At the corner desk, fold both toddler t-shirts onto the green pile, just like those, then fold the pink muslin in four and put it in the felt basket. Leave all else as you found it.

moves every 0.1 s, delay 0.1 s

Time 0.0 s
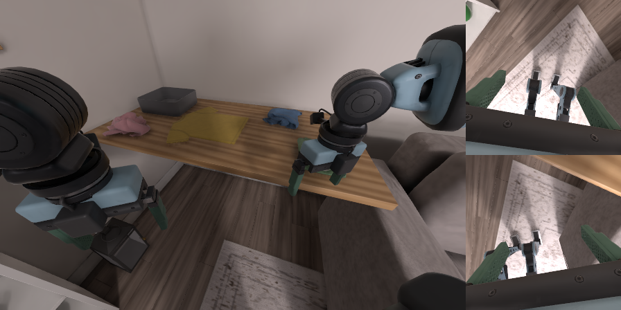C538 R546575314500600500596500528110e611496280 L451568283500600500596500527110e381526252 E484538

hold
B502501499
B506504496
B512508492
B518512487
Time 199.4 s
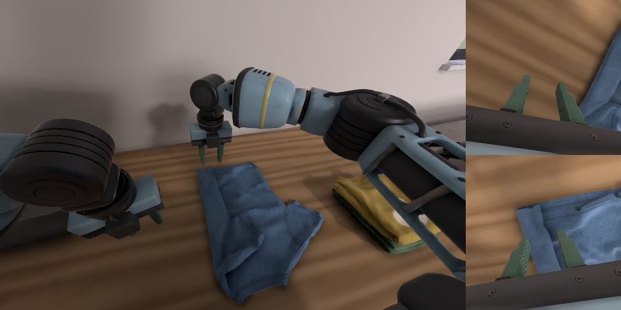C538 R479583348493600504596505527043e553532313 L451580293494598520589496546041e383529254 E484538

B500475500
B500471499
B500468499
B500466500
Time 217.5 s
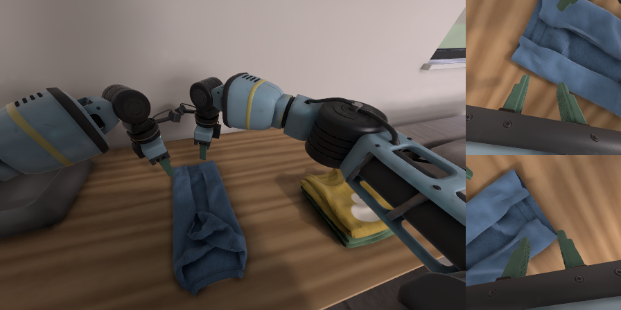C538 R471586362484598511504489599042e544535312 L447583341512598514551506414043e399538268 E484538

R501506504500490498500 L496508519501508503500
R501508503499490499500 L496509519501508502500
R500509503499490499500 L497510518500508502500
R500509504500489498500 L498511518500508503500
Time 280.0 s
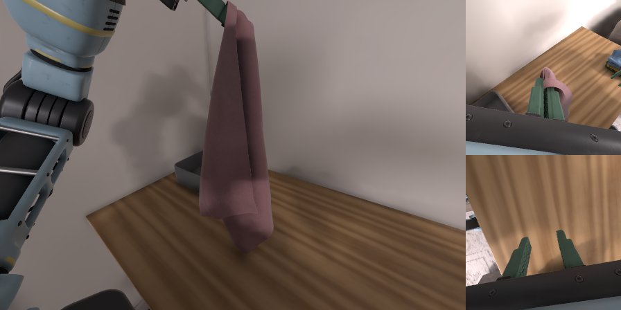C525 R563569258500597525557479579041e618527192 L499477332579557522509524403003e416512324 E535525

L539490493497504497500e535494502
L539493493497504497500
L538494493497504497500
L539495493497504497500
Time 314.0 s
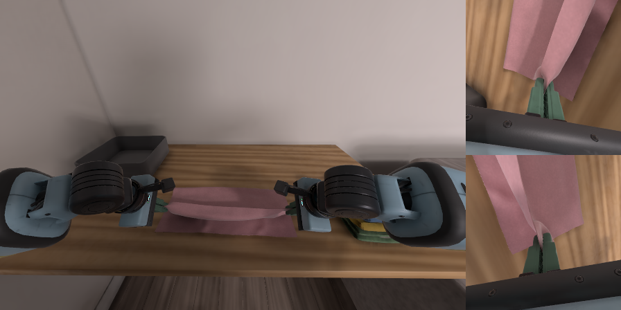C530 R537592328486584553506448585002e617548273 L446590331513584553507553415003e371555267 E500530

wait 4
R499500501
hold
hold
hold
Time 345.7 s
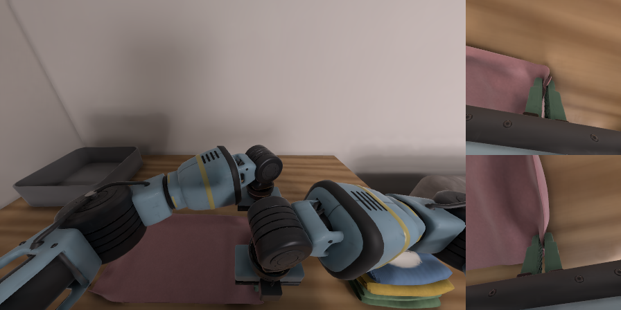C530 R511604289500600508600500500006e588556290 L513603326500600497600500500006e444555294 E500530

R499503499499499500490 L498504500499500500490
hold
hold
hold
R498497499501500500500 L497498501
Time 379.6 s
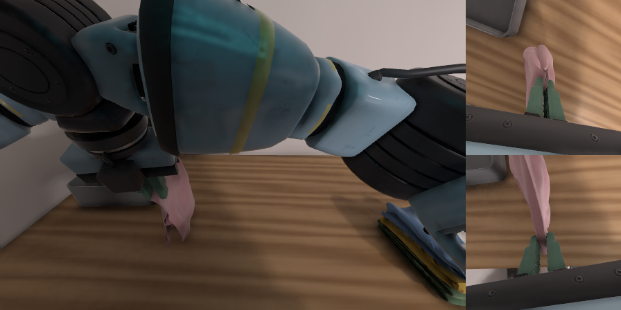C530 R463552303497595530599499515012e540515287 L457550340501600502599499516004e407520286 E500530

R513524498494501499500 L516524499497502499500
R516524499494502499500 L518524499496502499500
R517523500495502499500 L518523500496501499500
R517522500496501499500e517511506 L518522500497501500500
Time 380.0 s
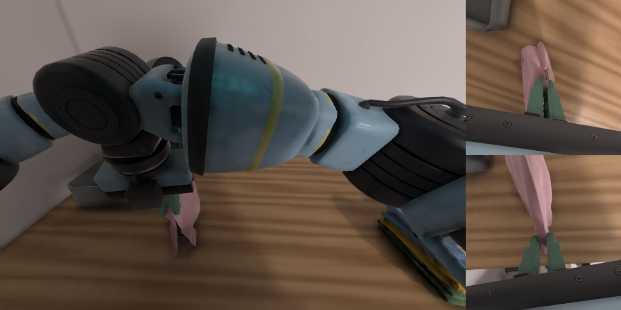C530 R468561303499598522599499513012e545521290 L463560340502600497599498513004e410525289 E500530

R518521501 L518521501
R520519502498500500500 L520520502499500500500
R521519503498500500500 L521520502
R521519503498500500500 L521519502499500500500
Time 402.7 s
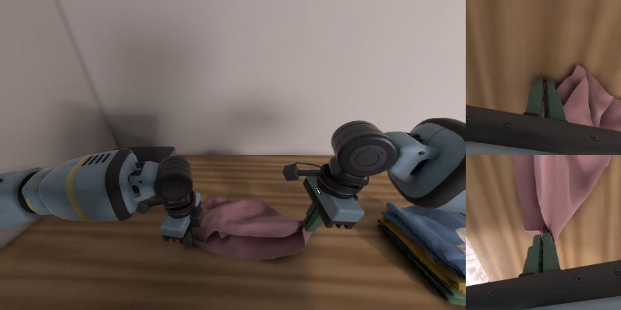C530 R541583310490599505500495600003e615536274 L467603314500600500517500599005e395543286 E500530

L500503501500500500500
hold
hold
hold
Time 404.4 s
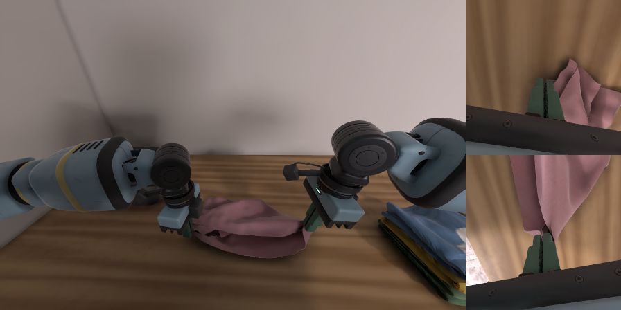C530 R541583310490599505500495600003e615536273 L467595314500600500517500599003e395540286 E500530

hold
R497494506500506501500 L495490501501500499500
R494487512501512502500 L491479502503499498500e488487492
R493484514501514502500 L489474502504499498500
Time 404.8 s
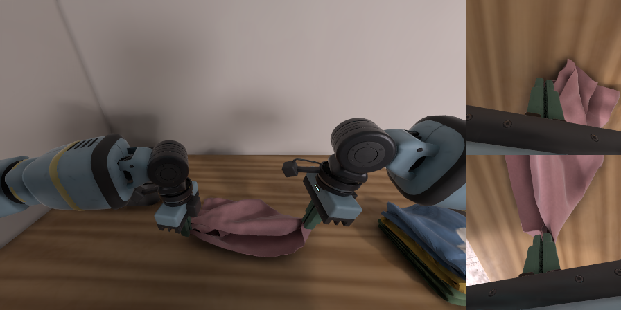C530 R540581312489599506506495600003e615535274 L466592314501600501517499599003e394539285 E500530

R493484514501514502500 L489475503504499498500
R493484514501514502500 L490475504504499498500
R493483514501514502500 L490475504504499499500
R494483514501514502500 L490475504504499499500
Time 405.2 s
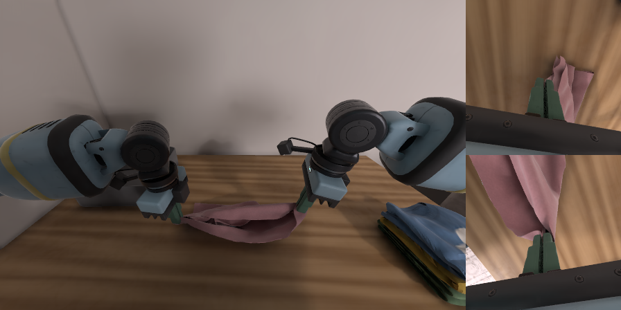C530 R537575318488599510527494596003e611532276 L461582316504600508515492598003e389534281 E500530

R495483513501514502500e491489504 L491475505504500498500
R496482513501514502500e491487503 L492475506504500498500
R496481513501513502500 L493475506504499498500
R497481513501513502500 L495475506504499498500
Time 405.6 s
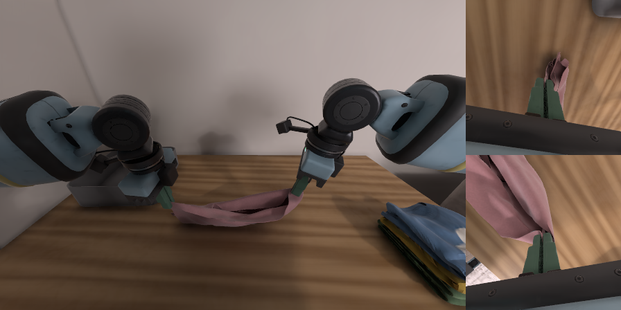C530 R535567324487598514546494588003e608527278 L457571318506599514514486598003e386530278 E500530

R498480514501514502500 L495474507505499498500e495488493
R499480513502513503500 L495475507506499499500
R499479513504511505500 L496475507506499500500
R500478513505511505500 L498476509507499500500
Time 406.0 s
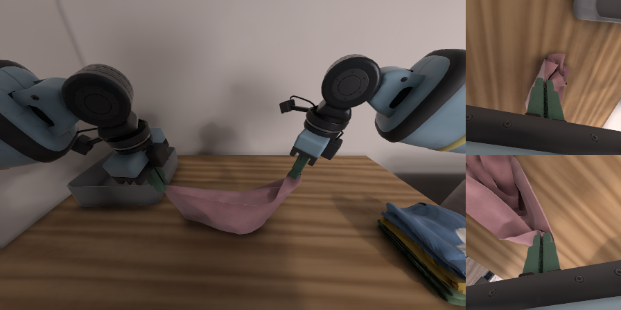C530 R534558330486597518563494578003e604524279 L455560321508597521513478597003e384526275 E500530

R500477512505511505500 L498475510507499500500
R499477512505511506500 L497475510507499500500
R499476512505511506500 L497474512507499500500
R500475512505511506500e498489497 L498475513507499500500
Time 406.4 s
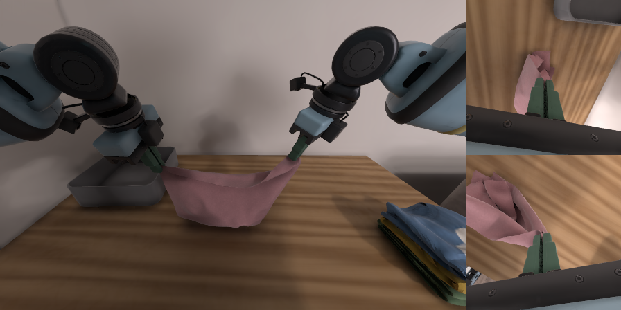C530 R534548335482594528575495566003e604521278 L454549325508595531511468594003e384522274 E500530

R500474512505511505500e497488497 L498475513507499500500
R500474512505511505500e496490498 L498475514507499500500
R500475512505511506500e496490498 L498475515508499500500
R500475513505511506500 L498476515508500500500
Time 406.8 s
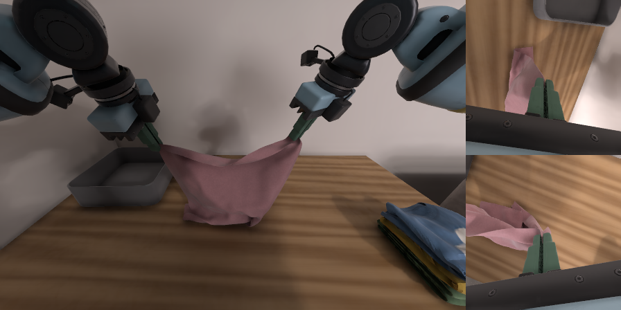C530 R534537340480590538585497552003e602516277 L453538331508591541510459591003e386518274 E500530

R500475513505511505500 L498475515507500500500e504490498
R499476513505511505500 L498476515507499500500e505489498
R500476513505511506500 L498477515507499500500e506490499
R500476514505511506500e491495503 L498477515507499500500
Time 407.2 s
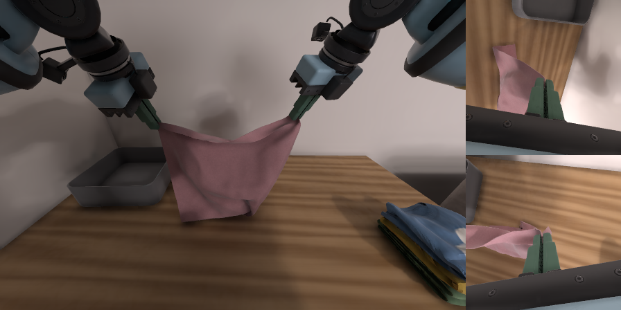C530 R533526346480586548593501537003e600512277 L452528337507586550509449586003e388513273 E500530

R499477514505510505500e490498505 L498477515508499500500
R499479515505508505500e490498505 L497477516508499500500
R499479515506506504500 L498479516507499500500e507499504
R500479516506504504500 L498479516507499500500e508503507
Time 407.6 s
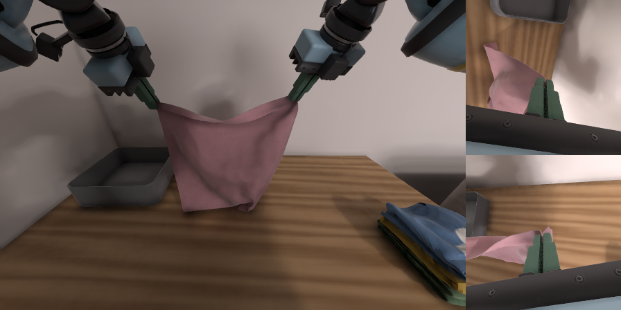C530 R533517353480580556597506524003e596510278 L451518344507580559508440580003e391510273 E500530

R499479517506504504500 L498480517507498500500
R499481518506504504500 L497480517507498500500
R498481517506504503500 L497480517508498500500
R499481517507504503500 L497481518508499500500
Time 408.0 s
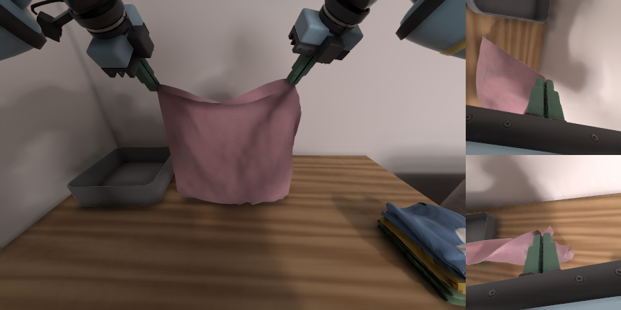C530 R533508360480574564598510519003e592508279 L450509351505574567506433574003e395510276 E500530

R498482517506504504500 L498482517507499500500
R499489511 L499489511
hold
R501499500501500500500 L500500500501500500500
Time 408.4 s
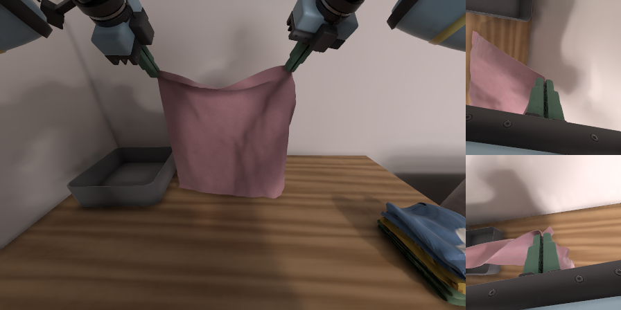C530 R532502366480569569598513516003e587506280 L450503357505569572505428569003e398508276 E500530

R501500500
hold
L500500500
hold
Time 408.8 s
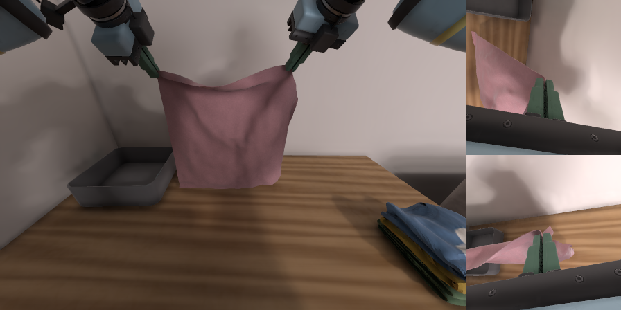C530 R532502366480568570598513516003e587506280 L450503357505568573505427568003e397508276 E500530

hold
hold
hold
hold
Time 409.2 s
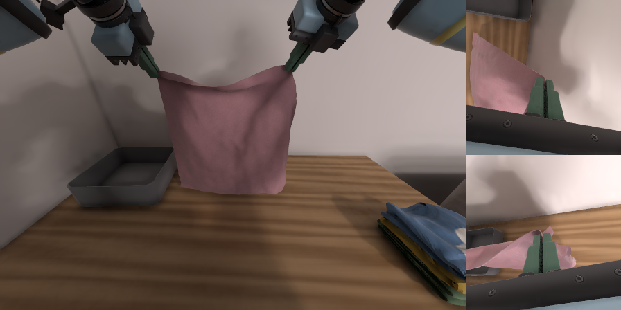C530 R532502366480568570598513516003e587506280 L450503357505568573505427568003e397508276 E500530

hold
hold
hold
hold
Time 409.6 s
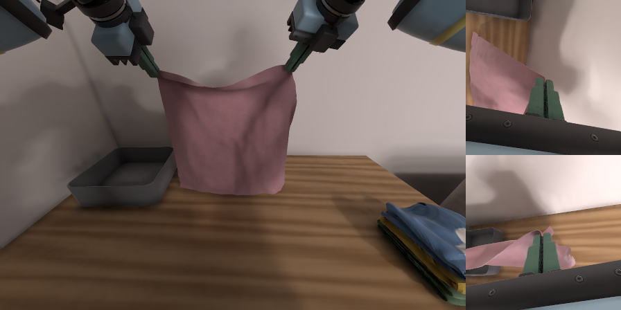C530 R532502366480569570598513516003e587506280 L450503357505568573505427568003e397508276 E500530

hold
hold
hold
hold
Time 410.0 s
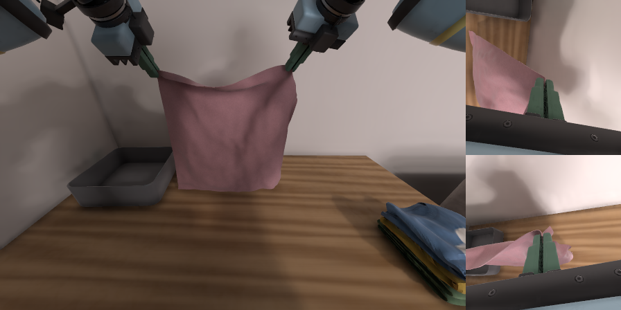C530 R532502366480569570598513516003e587506280 L450503357505568573505427568003e397508276 E500530

hold
hold
hold
hold
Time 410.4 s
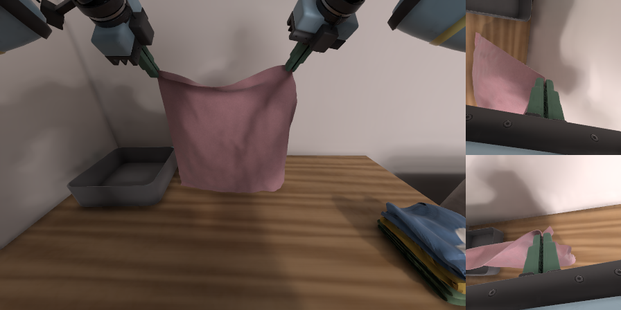C530 R532502366480569570598513516003e587506280 L450503357505568573505427568003e397508276 E500530

hold
hold
hold
hold
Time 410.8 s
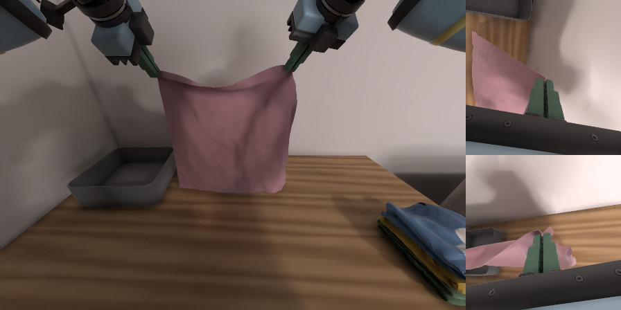C530 R532502366480569570598513516003e587506280 L450503357505568573505427568003e397508276 E500530

hold
hold
hold
hold
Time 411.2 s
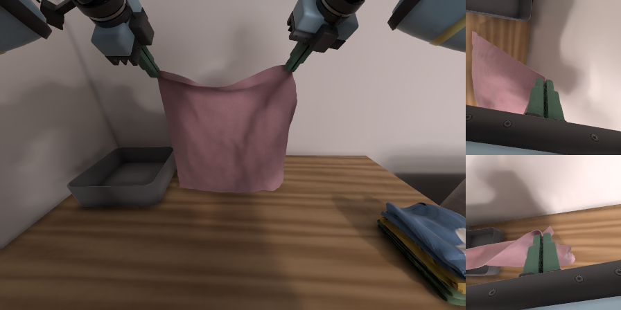C530 R532502366480569570598513516003e587506280 L450503357505568573505427568003e397508276 E500530

hold
hold
hold
hold
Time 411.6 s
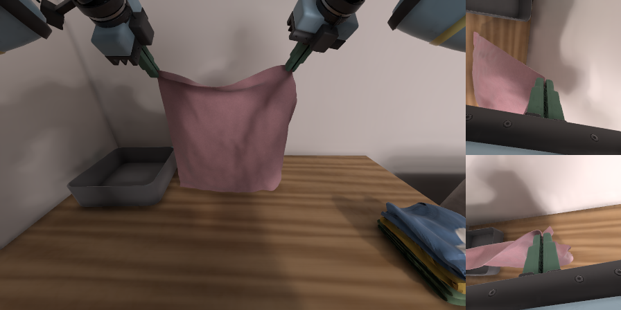C530 R532502366480569570598513516003e587506280 L450503357505568573505427568003e397508276 E500530

hold
hold
hold
hold
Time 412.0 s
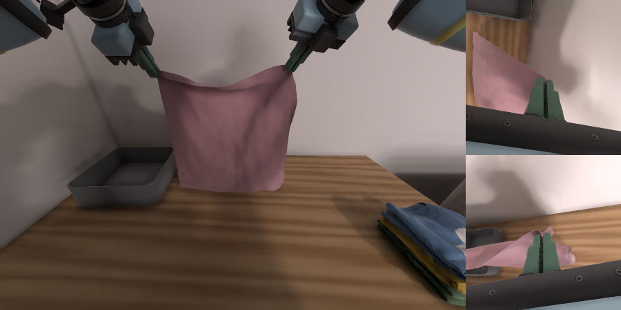C530 R532502366480568570598513516003e587506280 L450503357505568573505427568003e397508276 E500530

hold
hold
hold
hold
R501504496498500500500 L500504496498500500500
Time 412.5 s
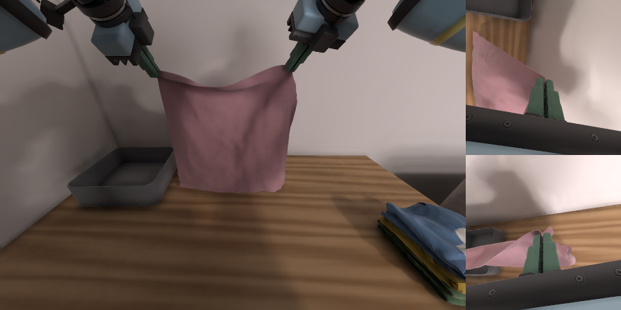C530 R532502366480569570598513516003e587506280 L450503357505568573505427568003e397508276 E500530

R502509491496500499500 L500509491496500500500
R503512488495500499500 L500512487495500499500
R503514486495500500500 L500513486495500499500
R503516484495500500500 L500515484495500499500
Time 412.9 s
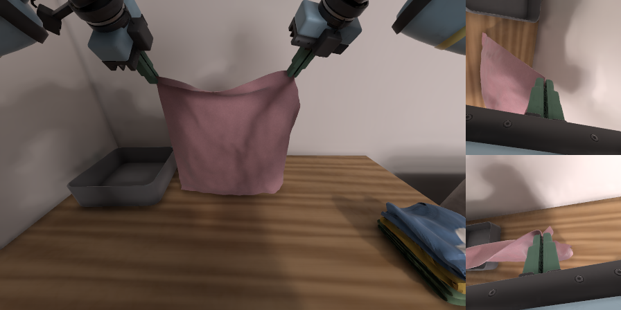C530 R533506362480572566598513516003e589507280 L450507353505572569504431572003e396509276 E500530

R504518483495500499500e514504495 L500517482495501500500
R503520480494499499500e515504494 L501519480494501500500
R503522477493499499500 L501522477493500499500
R503526474492500499500 L503526473492500499500
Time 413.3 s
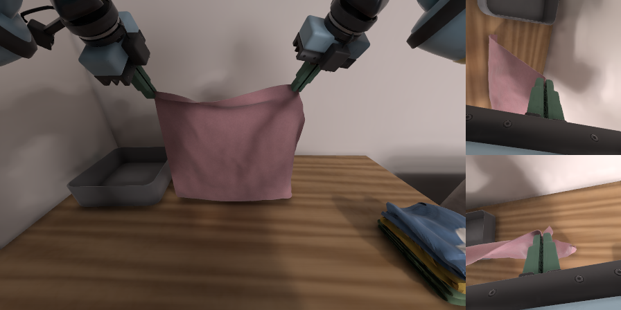C530 R534514353480577560598513515003e596509278 L450515345506578563505437577003e392512275 E500530

R503528471492500499500 L503529471492501499500
R503529468492499499500 L504530469492501499500
R504530468492499499500 L504531467492501499500
R504530469492499499500e517509492 L504530468492500499500
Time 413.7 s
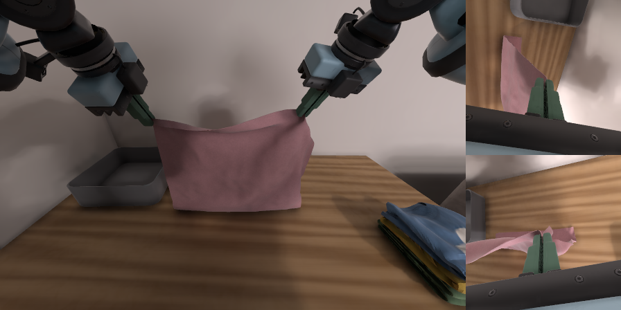C530 R536526340481584551598513514003e603514276 L451527332507584554505446584003e386517274 E500530

R503530470492499499500 L504529470492500499500
R502527472492500499500 L503527472492502500500
R503526473492500499500 L503527473492504500500e491507495
R503525474493499500500 L503526474493504500500
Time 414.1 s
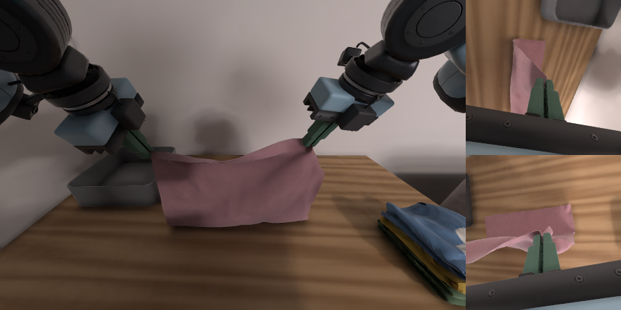C530 R537539328482589541598513513003e610518273 L453540319509589544506455589003e382522272 E500530

R503525475493499500500 L503525474493504501500
R503525476493500499500 L503524474493504501500
R502525476493500499500 L503524475493504500500
R502524476492499499500e508506495 L503524476493504500500
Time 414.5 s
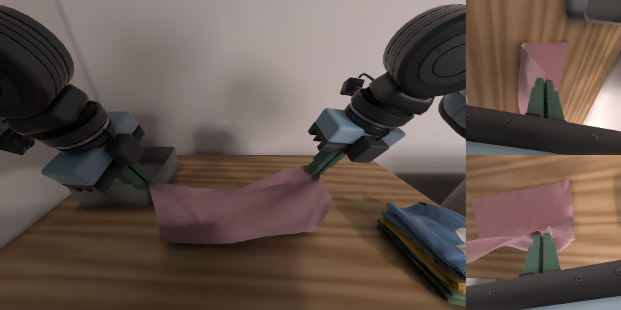C530 R539551315483594531598514513003e615524270 L454552306511594534513465593003e378526270 E500530

R502523476492499499500e508504494 L503524476493504501500
R503523477493500499500e507506495 L502523477493504501500
R503522480494500499500 L502521479493504500500
R501513488496500500500 L501512487
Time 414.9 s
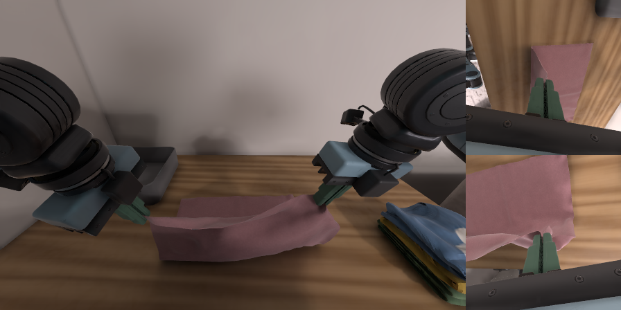C530 R540560306484596522598514512003e618526268 L455561297511596525518474595003e376529270 E500530

R500504496498500500500
L500500500
hold
hold
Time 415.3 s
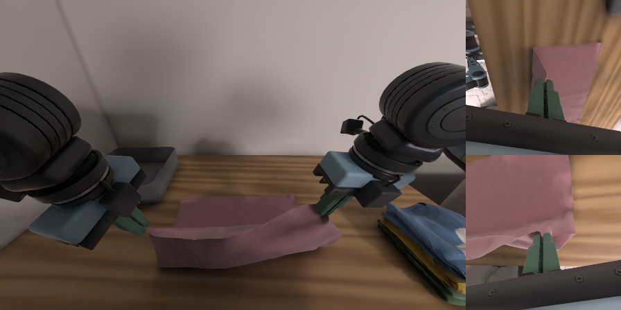C530 R540562304484597519598514512003e619527268 L455563295512597522519476595003e376531270 E500530

hold
hold
hold
hold
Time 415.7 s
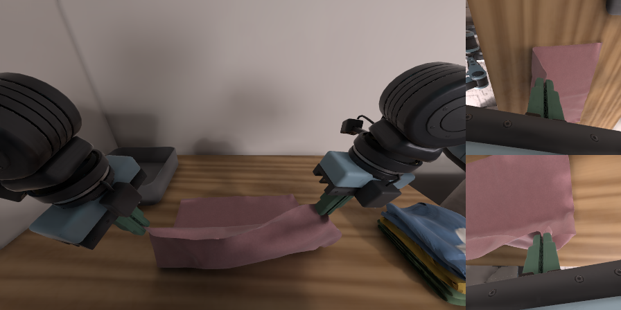C530 R540562304484597519598514512003e619527268 L455563295512597522519476595003e376531270 E500530

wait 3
R500501508499500499500 L500501510498499501500
R500502517498501499500 L499503521496498501500
R500503522498502498500 L498505526495497501500
R500504522498502498500 L498506525496497501500
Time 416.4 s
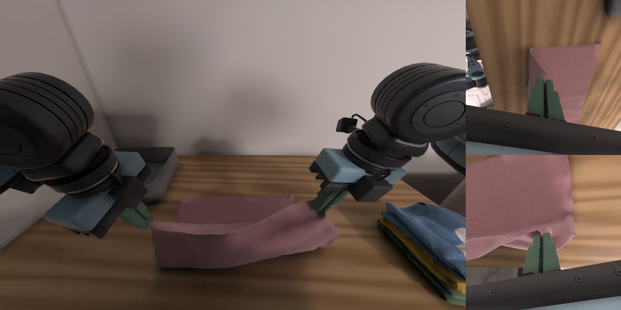C530 R540563308485597518599513511003e617528270 L455563300511597520518479596003e377531271 E500530

R499505521498502498500 L498506524497497501500
R499506522498502498500 L498507525497497501500
R499507523498502498500 L498508525496497501500e508501508
R499508524498501498500 L498509525496497500500
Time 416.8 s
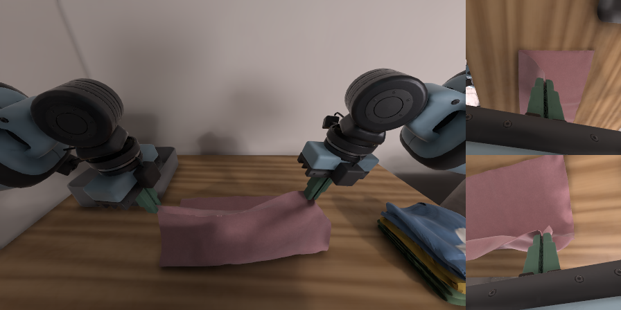C530 R540565317489598515599510508003e612528275 L454566311509599514514485598003e381533275 E500530

R499511526498501499500 L499510525497497500500
R499514527498500500500 L498514525497496500500
R499518528497500500500e486506511 L498517526497496500500
R498521528497500500500e485506512 L498519525497496500500
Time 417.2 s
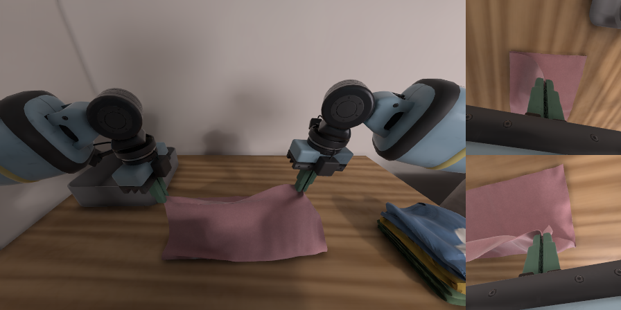C530 R539570329490599511599509506003e606531280 L454571322508599508509491599003e385536279 E500530

R498523527498500500500 L498520523497497500500
R499524524498500500500 L499521521498497500500
R499525521497500500500 L499522518498497500500
R499523519497500500500 L498522516499497500500
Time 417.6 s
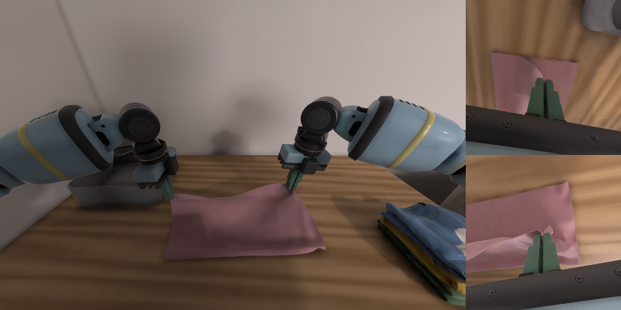C530 R538581341491599506599509506003e598536286 L453581333508600503503496600003e391541283 E500530

R499524517498500499500 L499522514499497500500
R499525515498500499500 L499522512499498500500
R499526513497500500500 L499523510498498500500e505507503
R499524511 L500522508498498499500
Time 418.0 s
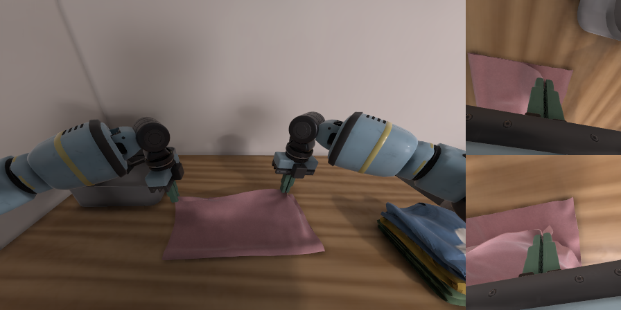C530 R538592348491600501599508506003e592542289 L452590339508600501500499600003e393545285 E500530

R499515506499500500500 L500513505
R500505502 L499505502
hold
hold
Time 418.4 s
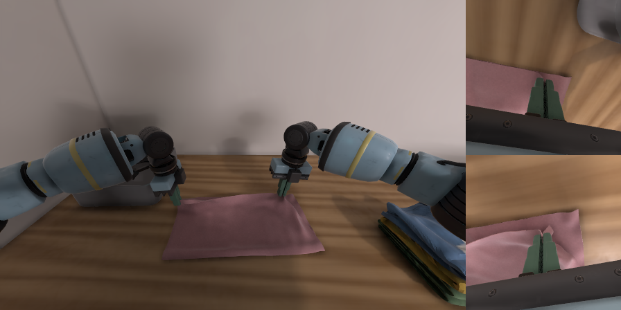C530 R538597350491600500599509506003e590543290 L453595340509600500498500600003e394546285 E500530

hold
hold
hold
R500507503500500498500e495498502 L501506504
R501513506500500497500 L502513507
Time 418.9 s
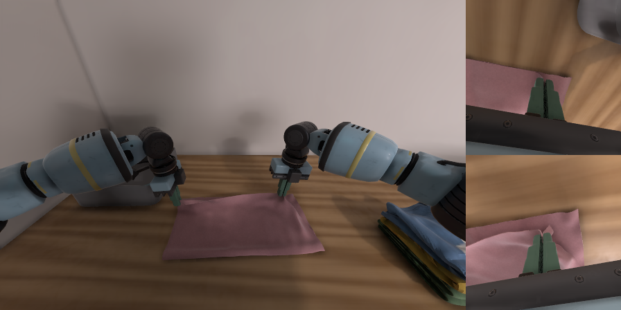C530 R538597351492600500599508506003e590543290 L452595341509600500498500600003e394546285 E500530

R501515507500500496500 L502515508
R501513505500500496500 L502511507
R500509503501500496500 L501508504
R500507502501501496500 L500505502
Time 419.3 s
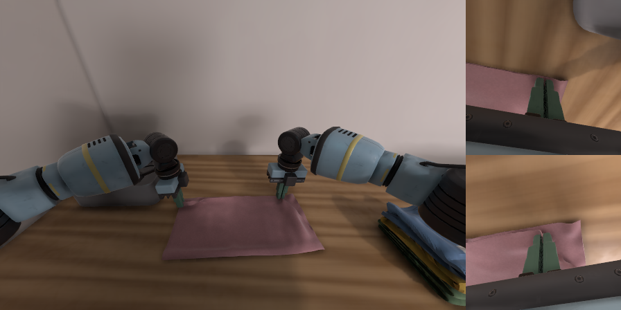C530 R538603353497600500600503506003e586544291 L453601344509600500498500600003e396549286 E500530

R500505501
R500504500500500499510 L500501501500500501510
R501502500500500500507 L500500501500500501508
R502501500500500500512 L500500501500500500512
